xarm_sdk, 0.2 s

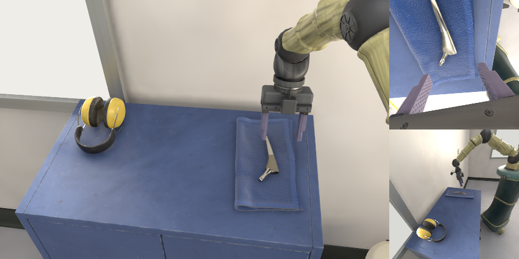R 571 -173 127, -17 20 -96, -63 -78 -5, 74. Camera 110 374 811, 61 -39 -69, -58 -81 -5
arm.set_servo_cartesian([570.6, -173.3, 126.7, -176.9, 14.9, -38.0])
arm.set_gripper_position(573)

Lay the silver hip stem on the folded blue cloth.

arm.set_servo_cartesian([547.9, -165.8, 161.3, -177.3, 15.5, -38.2])
arm.set_gripper_position(619)
